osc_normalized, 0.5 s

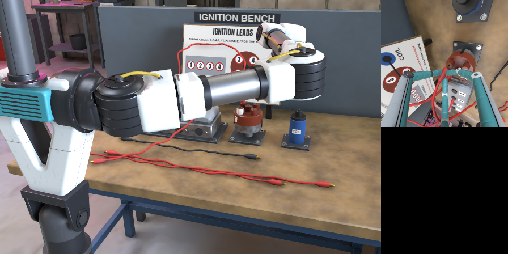R 727 -338 176, 43 41 -81, -85 49 -20, 12, tips 0 -14 197, 9 4 197, -11 8 198. Base. Camera -615 -610 699, 84 34 -43, 36 -93 -4

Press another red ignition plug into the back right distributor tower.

[-0.009, -0.003, -0.016, 0.117, -0.027, -0.093, 1.00, 0.000, 0.000, 0.000, -0.008, -0.003, -0.003, 0.000, 0.000, 0.000, 0.000, 0.000, 0.000]
